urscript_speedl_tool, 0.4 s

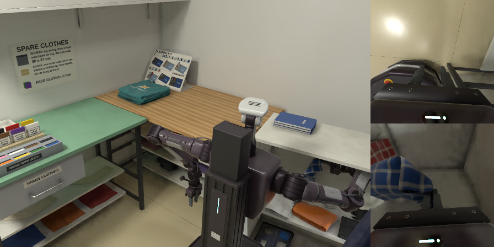R 816 961 1546, -60 17 79, -15 -98 10, 5. L 75 1260 1501, 0 100 0, 62 0 78, 41. Base. Camera 1661, 1 43 90, 100 -2 0

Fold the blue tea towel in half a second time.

speedl(in_tool([0.025, -0.007, 0.074, 0.01, 0.00, 0.00]), a=5) # right
rq_move(245) # right
speedl(in_tool([0.000, 0.000, 0.000, 0.00, 0.00, 0.00]), a=5) # left
rq_move(161) # left
set_base([0.000, 0.000, 0.000])
